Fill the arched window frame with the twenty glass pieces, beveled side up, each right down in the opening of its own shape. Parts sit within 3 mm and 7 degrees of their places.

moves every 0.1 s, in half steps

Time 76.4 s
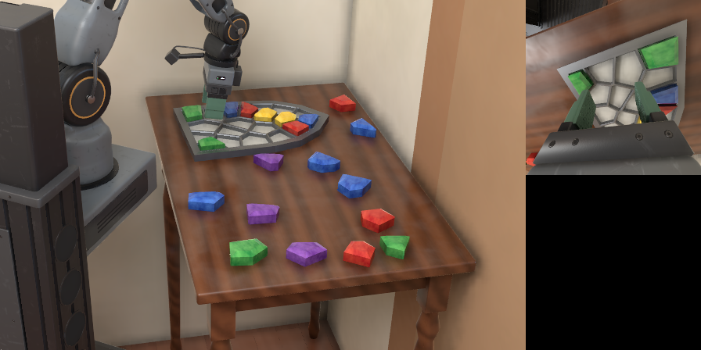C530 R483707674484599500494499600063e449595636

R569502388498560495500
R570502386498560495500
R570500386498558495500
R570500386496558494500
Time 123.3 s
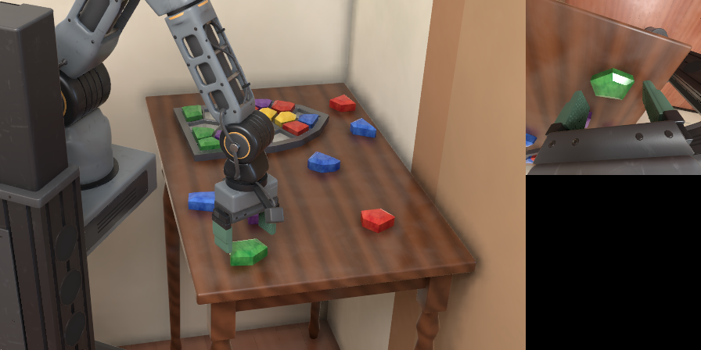C530 R500714566500600500420500440084e456594588

R502508494
hold
hold
hold
R499508502
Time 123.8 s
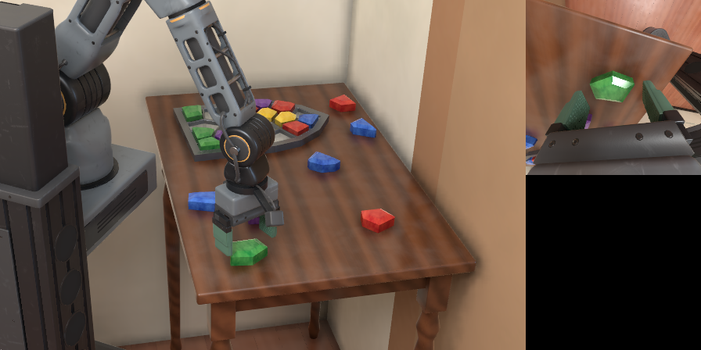C530 R500715566500600501420500440084e457595587

R499516502
R500522500
R502522501
R500518500
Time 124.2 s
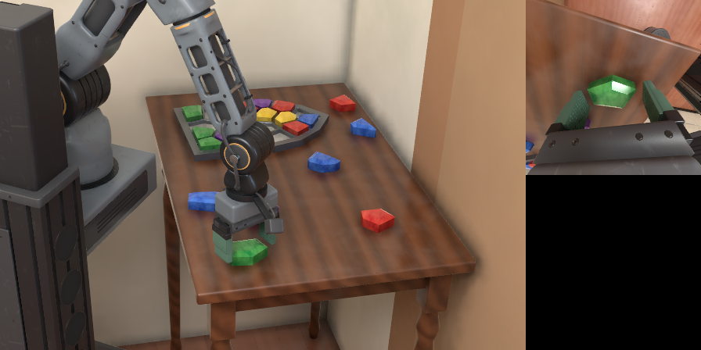C530 R500719566500600501420500440084e460597586

R500512500498500499478
hold
hold
hold
